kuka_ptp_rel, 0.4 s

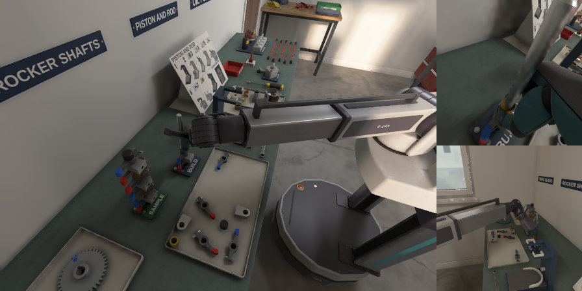R joints -34 92 248 -41 -83 112, 774 332 101, 34 13 -93, 36 -93 0, 3, tips 15 31 121, 15 65 123, 7 32 70, -8 28 66, -16 30 57. Torso joints 555. Base. Camera 499 749 624, 22 -66 -72, -93 -36 4

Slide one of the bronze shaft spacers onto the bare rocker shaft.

PTP_REL {A1 0.00, A2 0.29, A3 -1.1, A4 0.02, A5 -0.22, A6 -0.19}
GRIP(6.7)
SET_thumb({thumb_x -0.6, thumb_y -9.3, thumb_z 1.7})
SET_index({index_x -0.6, index_y 9.4, index_z 1.2})
SET_ring({ring_x 0.2, ring_y 0.3, ring_z 0.0})
